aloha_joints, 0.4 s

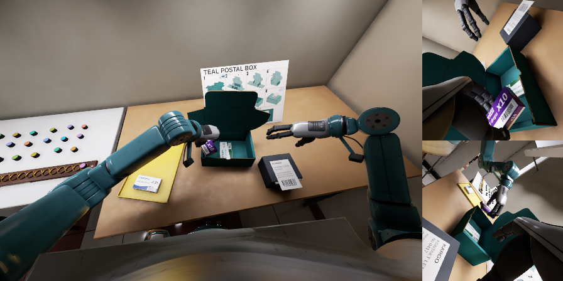R joints 4 36 20 117 84 -88 -64, 396 -303 1001, 32 17 -93, 26 93 25, 96, tips 15 -12 123, 21 105 124, 4 106 126. L joints 46 16 -59 110 30 -76 -5, 445 -21 960, 31 12 -94, -37 93 0, 44, tips 15 -16 125, 21 -75 125, 5 -75 126. Torso joints 369. Base. Head -6 54. Camera 121 -7 1416, 59 -6 -81, -10 -99 0
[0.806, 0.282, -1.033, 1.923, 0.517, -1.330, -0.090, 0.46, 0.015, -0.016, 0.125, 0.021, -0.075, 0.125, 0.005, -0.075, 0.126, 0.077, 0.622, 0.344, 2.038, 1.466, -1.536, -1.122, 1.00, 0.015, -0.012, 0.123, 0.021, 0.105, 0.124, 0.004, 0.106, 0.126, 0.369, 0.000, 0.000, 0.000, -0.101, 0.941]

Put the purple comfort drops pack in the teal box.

[0.900, 0.167, -1.089, 1.698, 0.739, -1.192, -0.385, 0.31, 0.016, -0.032, 0.122, 0.020, -0.064, 0.123, 0.004, -0.069, 0.123, 0.077, 0.621, 0.344, 2.038, 1.467, -1.536, -1.122, 1.00, 0.015, -0.013, 0.123, 0.021, 0.105, 0.124, 0.004, 0.106, 0.126, 0.369, 0.000, 0.000, 0.000, -0.101, 0.941]
